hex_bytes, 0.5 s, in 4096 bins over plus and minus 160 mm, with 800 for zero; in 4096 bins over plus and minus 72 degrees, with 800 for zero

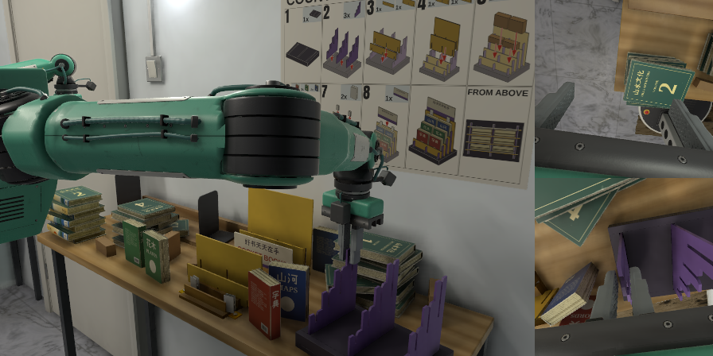R 158 347 790, 0 100 1, 67 1 -74, 15. L -636 186 1415, 1 100 1, 73 0 -69, 110. Base. Camera 1283, 0 24 97, 100 1 0

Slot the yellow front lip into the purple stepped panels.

7676BA53A8077F78F5DD9800800800800800800000800800800
